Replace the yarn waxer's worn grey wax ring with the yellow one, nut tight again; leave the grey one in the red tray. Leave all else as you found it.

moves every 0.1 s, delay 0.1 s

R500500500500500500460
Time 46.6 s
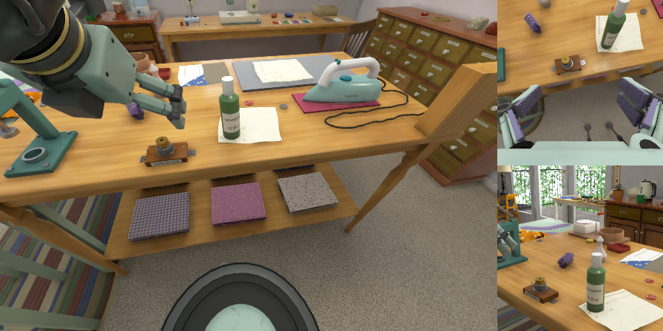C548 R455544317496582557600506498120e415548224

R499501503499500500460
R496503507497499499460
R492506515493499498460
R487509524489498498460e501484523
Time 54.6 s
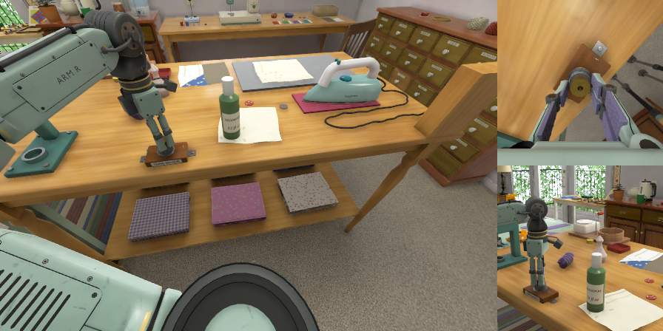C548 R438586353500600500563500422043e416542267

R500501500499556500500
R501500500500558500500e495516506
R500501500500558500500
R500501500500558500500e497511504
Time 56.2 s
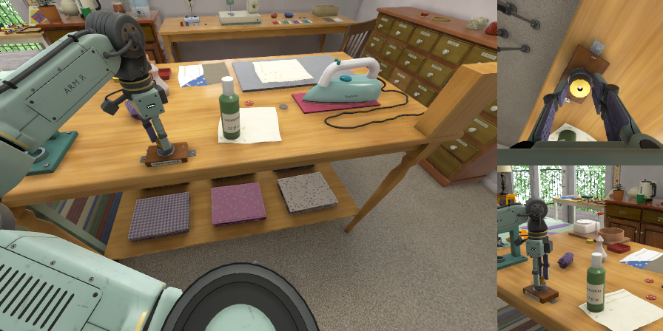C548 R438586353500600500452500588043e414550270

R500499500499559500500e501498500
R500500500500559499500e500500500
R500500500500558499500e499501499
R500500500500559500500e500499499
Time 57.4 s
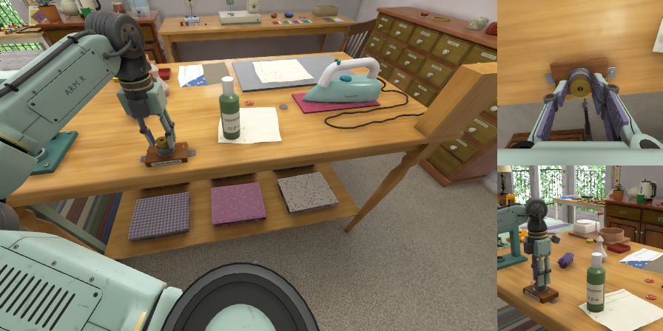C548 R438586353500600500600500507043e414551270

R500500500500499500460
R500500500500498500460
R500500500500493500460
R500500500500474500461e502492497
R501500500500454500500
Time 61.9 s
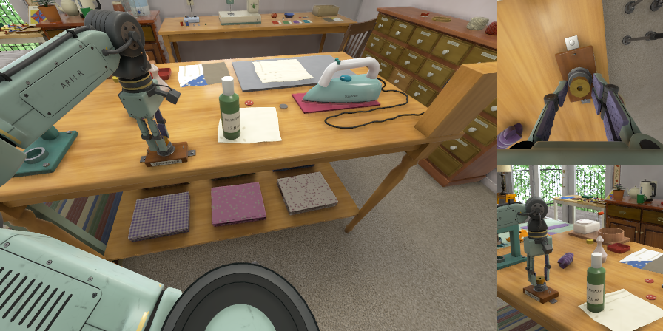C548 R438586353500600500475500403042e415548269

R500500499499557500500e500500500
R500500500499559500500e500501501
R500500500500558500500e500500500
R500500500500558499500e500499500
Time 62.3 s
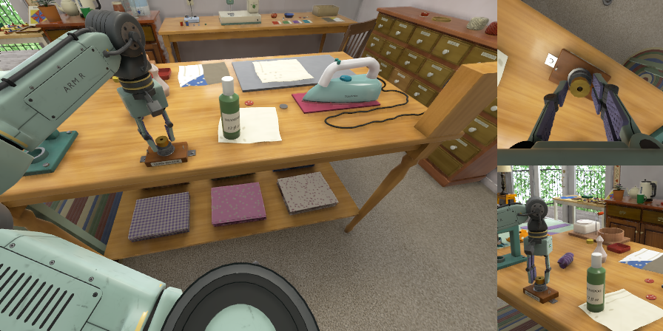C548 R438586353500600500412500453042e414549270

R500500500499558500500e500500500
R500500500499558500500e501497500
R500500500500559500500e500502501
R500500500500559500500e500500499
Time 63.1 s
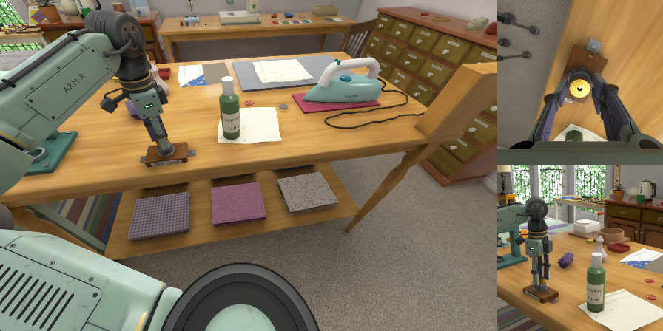C548 R438586353500600500462500592042e414549269

R500499500499559500500e500500501
R500500500500559499500e500500500
R500500500500557500500e499504501
R500500500500558500500e500500500
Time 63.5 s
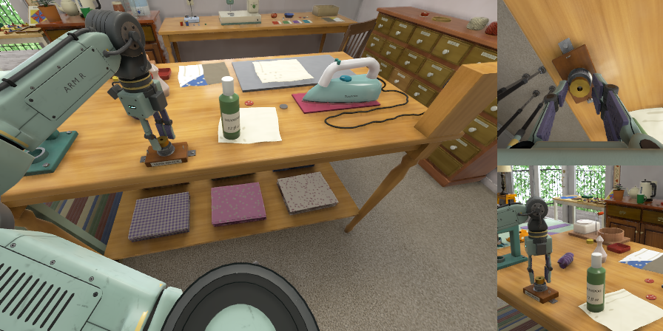C548 R438586353500600500544500590042e414550270

R500500500500558500500e500499500
R500500500499558500500
R500500500499555500500e499507503
R500501500500534500500
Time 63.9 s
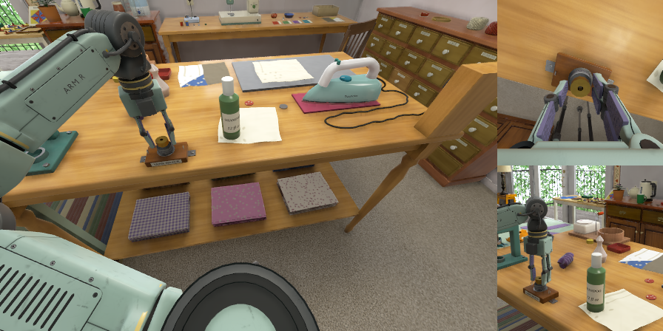C548 R438586353500600500596500529042e414551271

R500500499500514500500e500498498
hold
hold
R500500501500498500460
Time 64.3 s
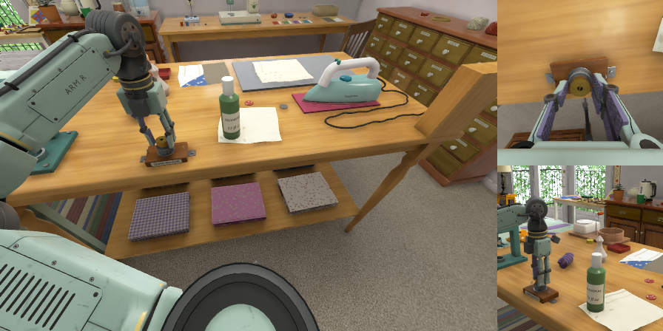C548 R438586353500600500600500507042e414551270

R500500501501493499460
R500500501501474500460e501493495
R499500500500454500462e503486494
R500499500500444500500e505482494
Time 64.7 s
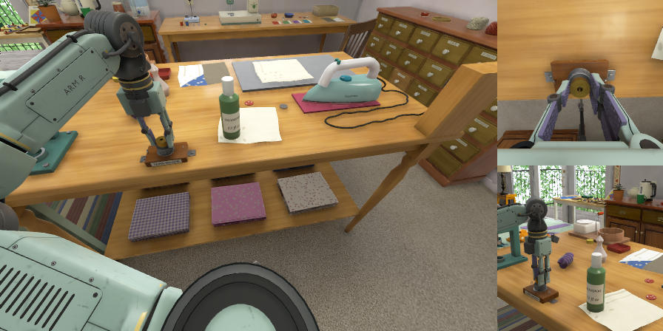C548 R438586353500600500595500531032e415548269

R500499500500442500500
R500499500500443500500e506482494
R500499501500441500500
R500499501501441500500e503492497
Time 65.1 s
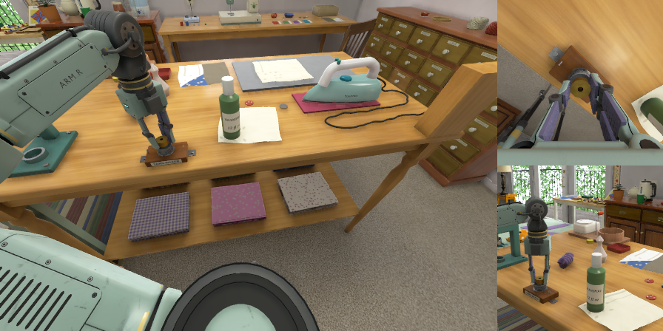C548 R438586353500600500541500591031e417541267

R500499501501442500500
R500499501500442500500e500500501
R500499501500442500500
R500499501500441500500e500500501
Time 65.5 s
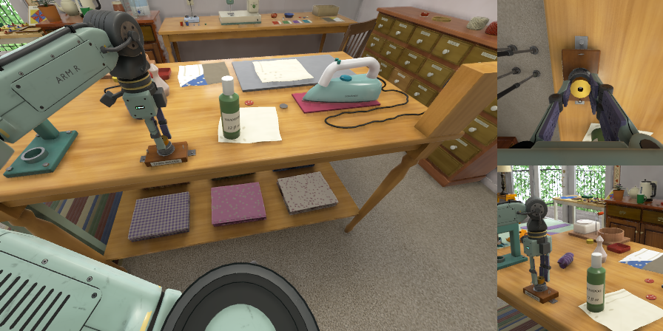C548 R438586353500600500459500591031e417540267

R500499501500443500500e500500501
R500499501500442500500e499503501
R499499501500442501500e500501501
R499499501500441500500e499503501
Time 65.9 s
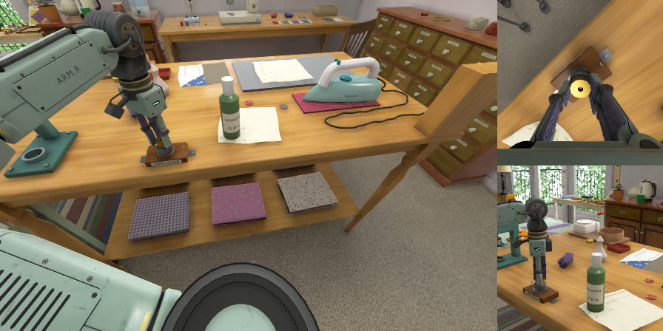C548 R438586353501600500405501531031e417541267

R499499501501442500500
R499498501501441501500e501497499
R499498501500442501500e500500501
R499497501500443500500
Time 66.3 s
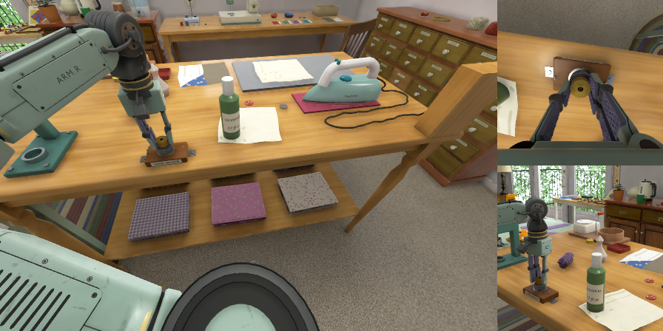C548 R438586353500600500414500450031e417541267

R499496500500442500500e500500500
R499496500501441500500e500500500
R499495500501442501500e499502500
R499495500500442501500
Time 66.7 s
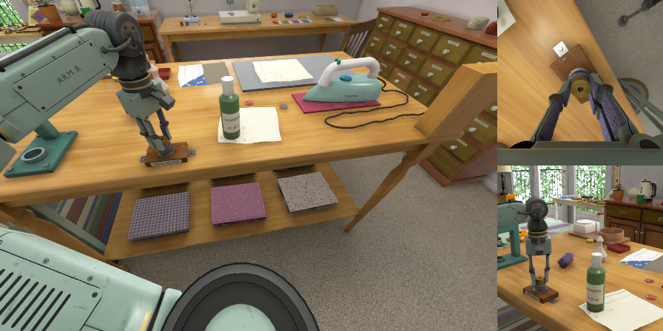C548 R438586353501600500479500402031e417541267

R499495500500442500500e501498500
R500495500501441500500e502495499
R500495500500446501500e505489497
R500495500500465501500
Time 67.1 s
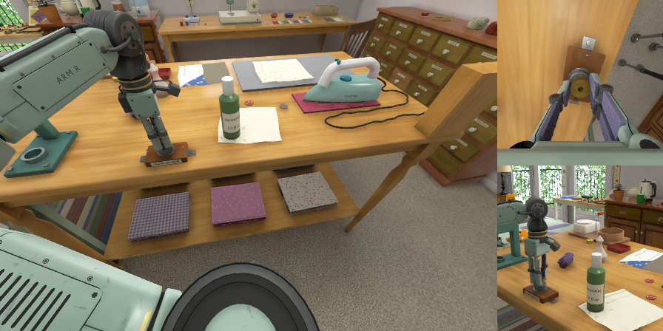C548 R438586353501600500558500419031e418539266

hold
hold
R500495500501500500500
hold
R500495500500500500512
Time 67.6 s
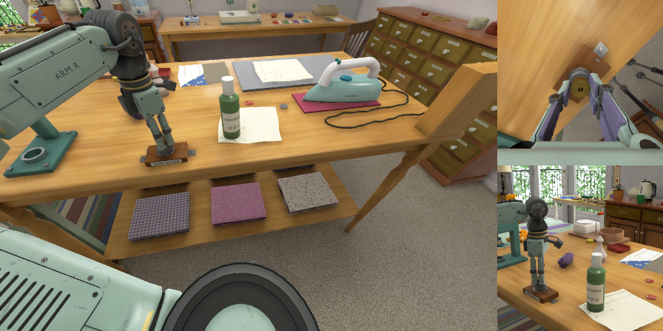C548 R438586353501600500574500433031e418538266

R500497500500502500500
R500498500501507500500
R501499499500526500500
R500502499500545500500e494515504
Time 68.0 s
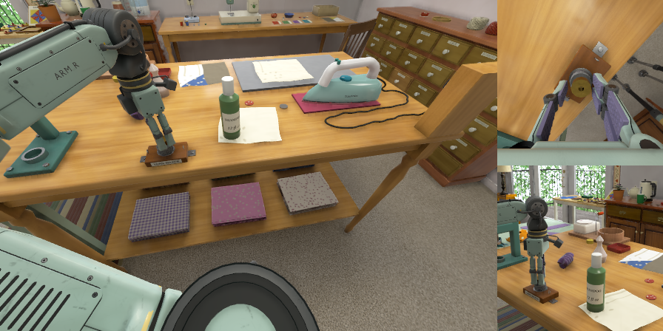C548 R438585353500600501563500422043e417539267

R500502500500556500500
R500501499500558500500e494517506
R501500500500559501500
R500501500500557501500
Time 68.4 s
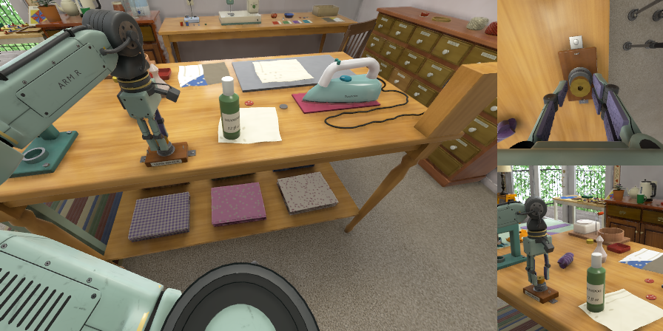C548 R438586353500600501485501401043e415547268

R500501500499557500500e498511505
R500500500499557500500e501498501
R500499500500558500500e500500501
R500500500500558500500e500499500
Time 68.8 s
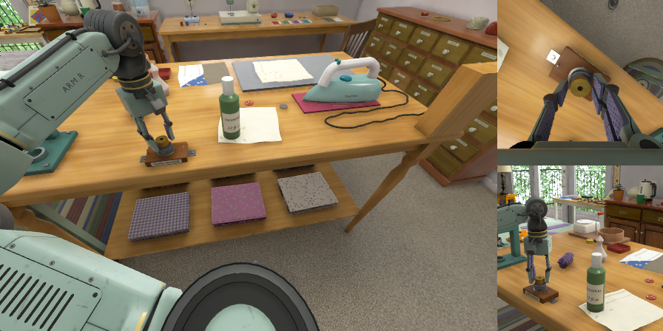C548 R438586353500600500417500444043e414550270

R500501500500558500500e501498500
R500500500500558500500e500501500
R500499500500557500500e501497499
R500500500500558500500
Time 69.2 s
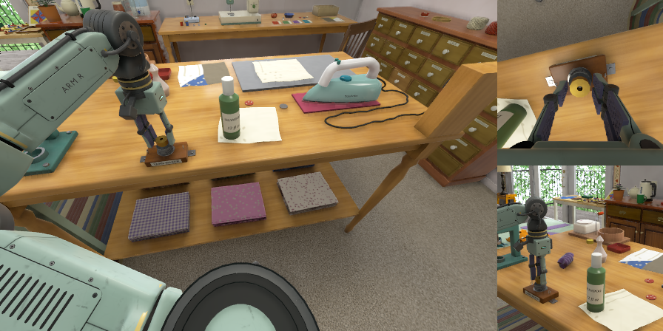C548 R438586353501600500403501525043e414549269

R500500500500558501500e500500500
R500500500500558500500e500499499
R500499500500558500500e500499499
R500500500500559500500e501497499
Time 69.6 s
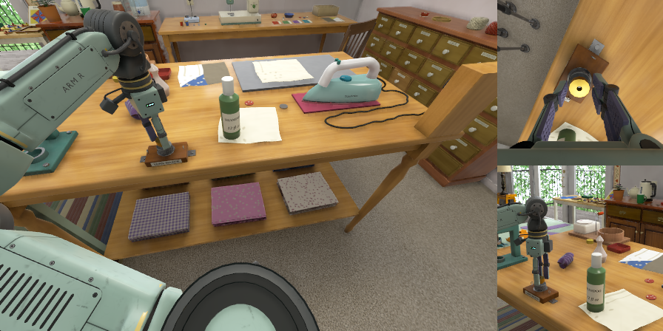C548 R438586353500600500453500588043e414550270

R500500500500558500500e500501501
R500500499500558500500e500500500
R500500500500558500500e500499500
R500500500500558501500e499504501
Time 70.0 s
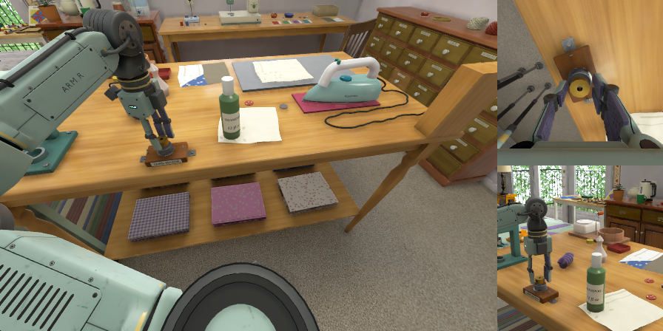C548 R438586353501600500534500594043e414549269

R500500500500558500500e500500500
R500501500500558500500e500500500
R500500500500558500500e499505502
R500500500500555500500e499506503
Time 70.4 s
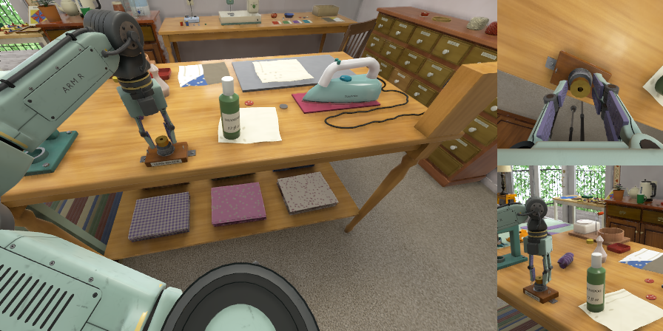C548 R438586353500600500593500537043e414550270

R500500501500534500500
R500499500
R500499500500502500500
R500500500
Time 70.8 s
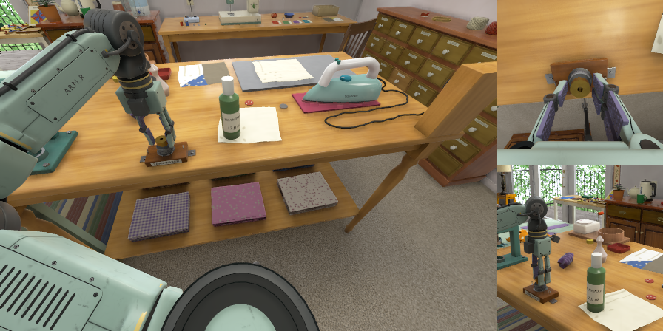C548 R438585353500600500600500508043e414551270

R500500500500500500460
R500500500500498500460
R500500499500493500460e501495498
R500500499500474500463
R500500499500455500500e503486494
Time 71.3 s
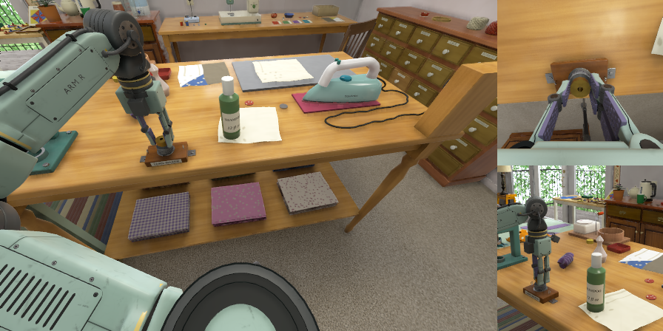C548 R438586353500600500599500516032e414550270

R500500500500444500500
R500500500500442500500e506481494
R500500500500442500500
R500500501500442501500e507480495
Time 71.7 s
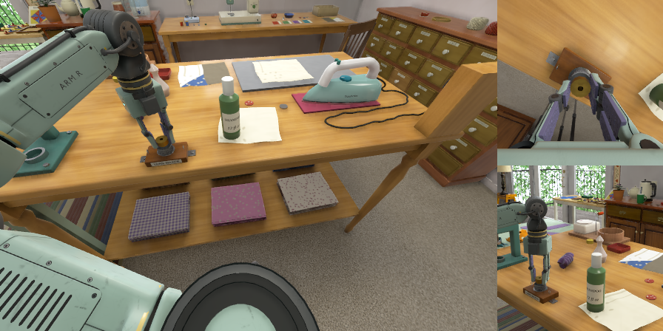C548 R438585353501600500559500581031e416543267

R500500501500442501500e503492498
R500500501500441501500
R499500500500441500500e499503501
R499500500500441500500
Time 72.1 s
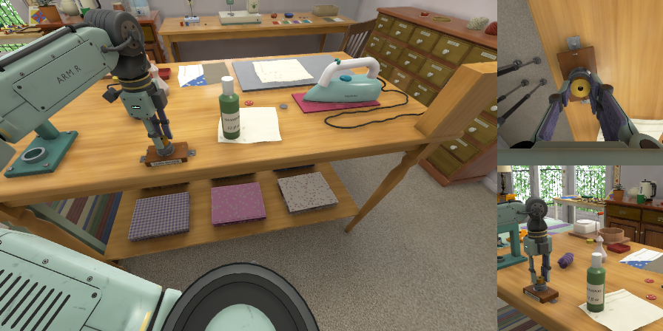C548 R438585353500600500479500598031e417540267

R499500500500442500500e500500500
R499500500500442500500
R499500500500442500500e499502500
R499500500500442501500e499502501
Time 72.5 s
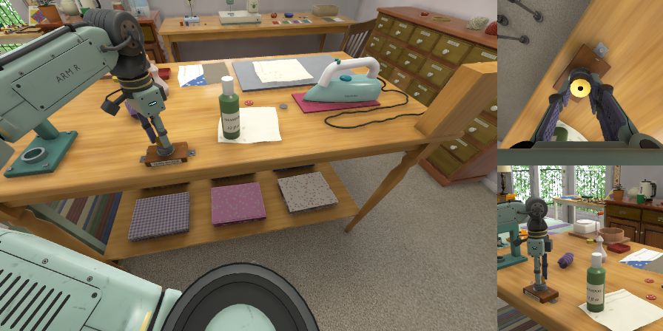C548 R438585353500600500413500550031e417540266

R499500500500442500500e499503501
R499500500500441500500e500500500
R499499499500442501500e499502500
R499499499500441501500
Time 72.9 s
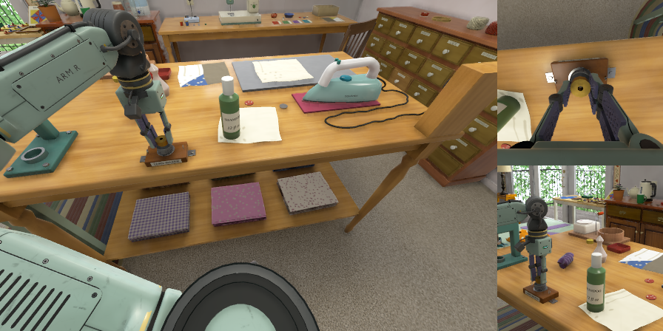C548 R438585353500600500405500470031e417541267

R499498499500441500500e502496499
R499497499500442500500e501498500
R500497499500441500500e501498501
R500496499500442500500e500500501
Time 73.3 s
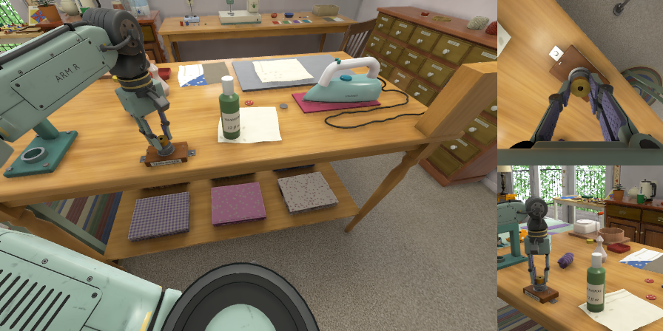C548 R438585353500600500459500409031e417540266

R500496499500441500500e501498501
R500496499500443500500e500501501
R500496499500443500500
R500496499500446500500
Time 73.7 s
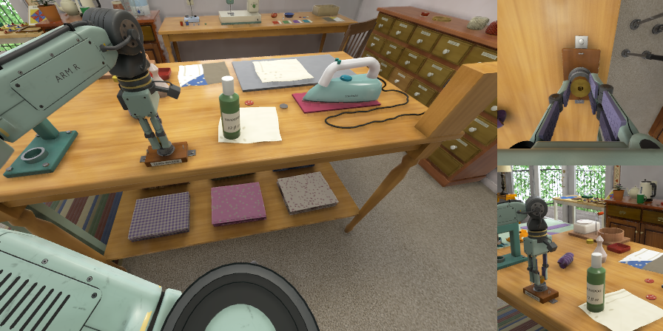C548 R438585353500600500540500408031e417540266

R500496500500464500500
R500496500500486500500
hold
hold
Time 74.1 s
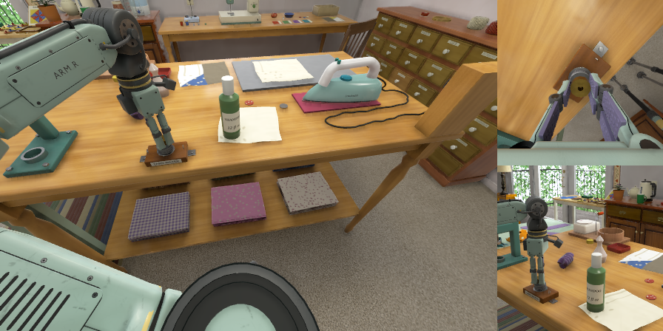C548 R438585353500600500574500433031e418537266

R501498500500502500511
R501500500500507500500
R500500500500526500500e497507502
R499502500500546500500
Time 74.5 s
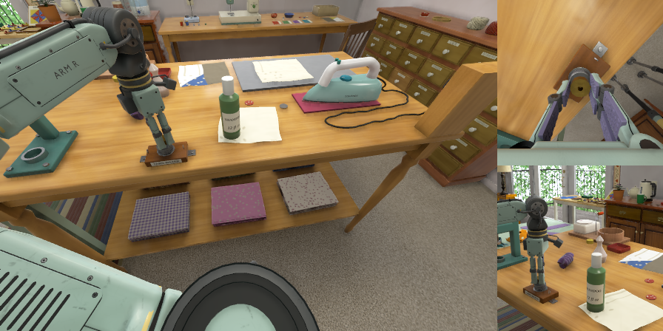C548 R438585353500600500568500427039e418539266

R500501500500556500500e493517505
R501501499499558500500
R501500500499557500500
R500501500500559500500e496516506
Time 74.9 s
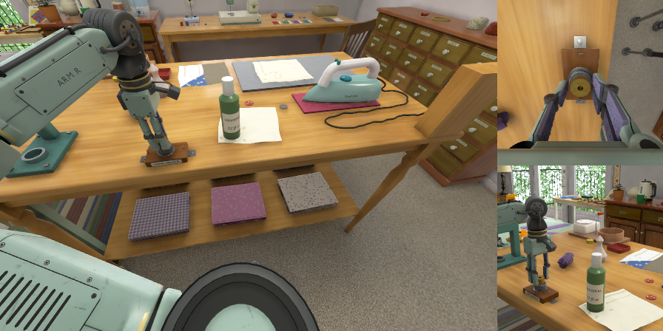C548 R438585353500600500496500400042e415547269

R499501500500558500500e498509503
R500500500500557500500e500500500
R501499500500558500500e500501502
R500500500500558500500e500500500
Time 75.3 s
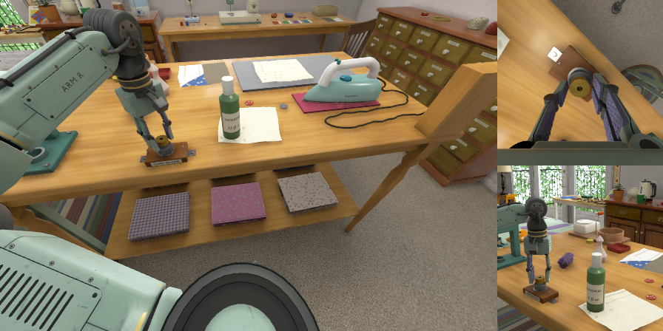C548 R438585353500600500424500436042e414549269

R500500500500559500500e500500500
R500500500500558500500e500500501
R500500500500558500500e501497499
R500500500500558500500e500501501
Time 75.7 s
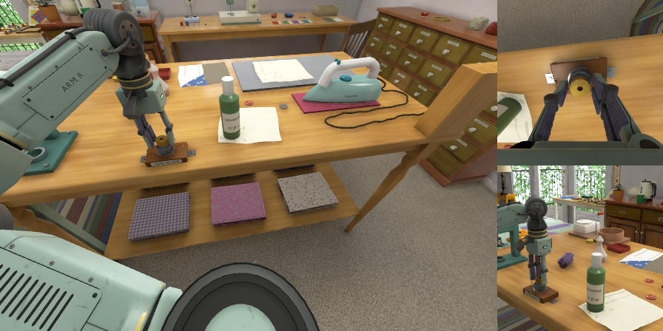C548 R438585353500600500401500514042e414549269

R500500500500559500500e500500500
R500500500500559500500e500500500
R500500500500558500500e500500501
R500500500500558500500e501497499
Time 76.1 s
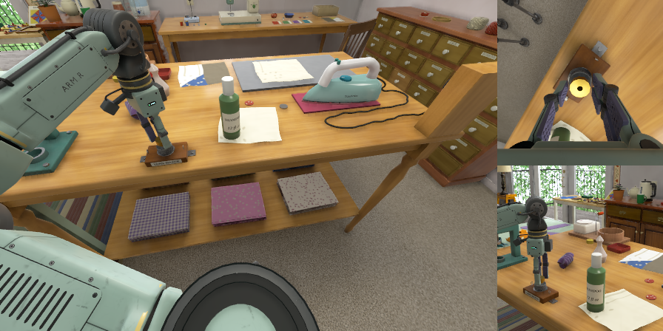C548 R438585353500600500444500583042e414549270

R500500500500557500500
R500500499500557501500e500501500
R500500500500558500500e500498498
R500500500500558500500e500498500
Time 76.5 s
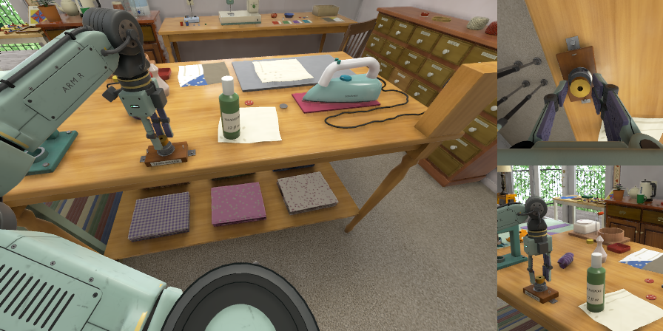C548 R438585353500600500523500597042e415549269

R500500500500559500500e501496499
R500500500500559500500e500501501
R500500500500559500500e498509504
R500500500500554500500e500501501
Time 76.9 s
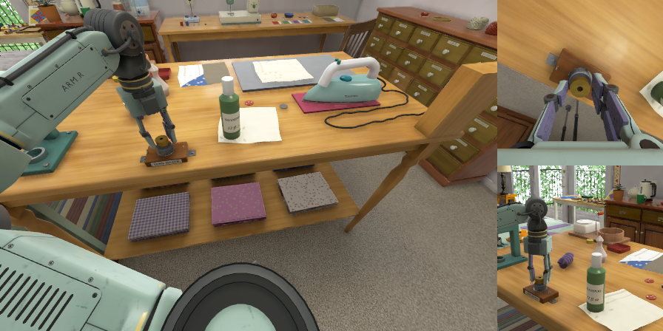C548 R438585353500600500588500547042e414550270

R500501500500535500500
Re502493498
R500500500500502500500
hold
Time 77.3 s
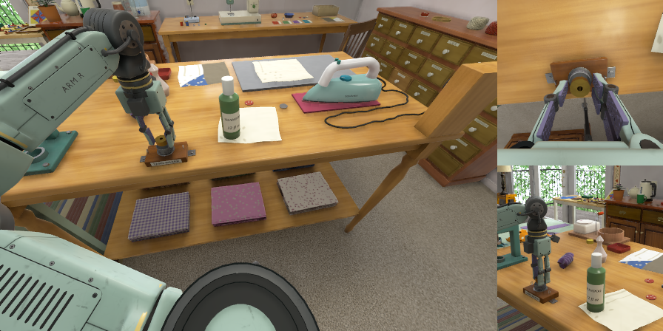C548 R438585353500600500600500508042e415548269

R500499500500499500460
R499499500500498500460
R499500500500493500460
R499500500500474500462
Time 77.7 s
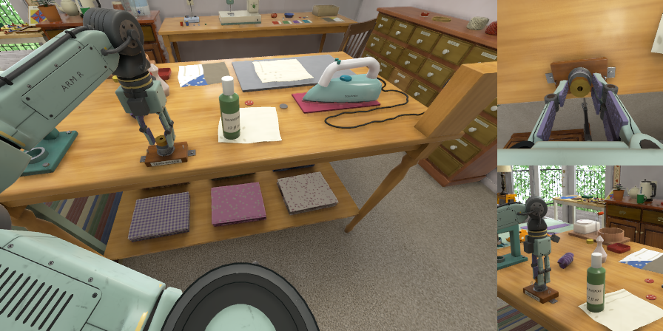C548 R438585353500600500600500510035e415548269

R499500500500455501500e504487496
R499500500500444501500e506481495
R499500501500442500500e507479494
R499500501501442500500
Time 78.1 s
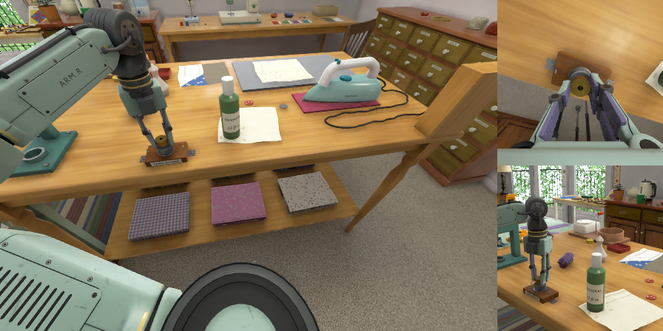C548 R438585353500600500575500567031e416542267

R498500501501441501500e501496497
R498500501500441501500
R498500501500440501500e500501501
R498500500500441501500
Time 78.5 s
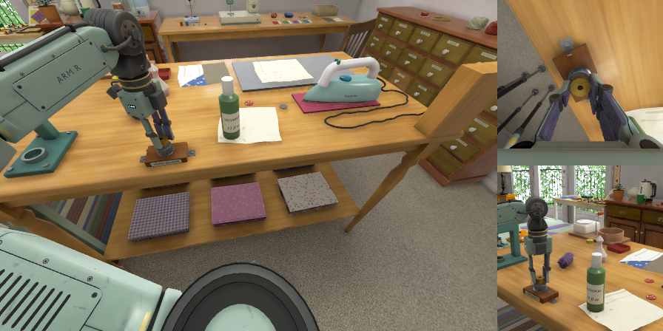C548 R438585353500600500500500600030e417540267

R498500500500441501500e499502500
R498500499500441501500
R498500499500442501500e499502500
R498500499500442501500
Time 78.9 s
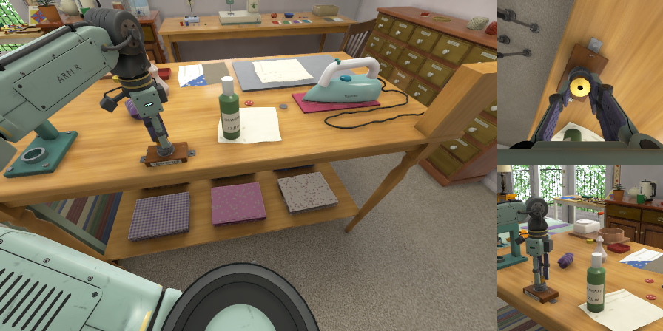C548 R438585353500600500425500567030e417540267

R498500499500442501500e500499499
R498500498500440501500e501498499
R499500498500441501500e499502499
R499499498500442501500
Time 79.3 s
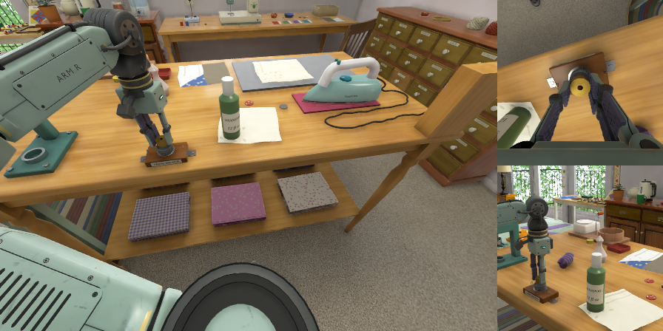C548 R438585353500600500400500500030e417540267

R499499498500442501500e500500500
R500498498500441500500e500500500
R500498499500442500500
R500498499500442500500e501498501
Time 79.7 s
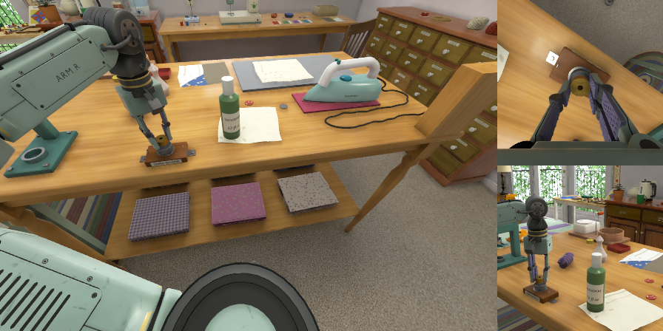C548 R438585353500600500441500419030e418539266

R500498499500441500500
R500499500500442500500e499503501
R500499500500442500500
R501500500500442500500e498504501
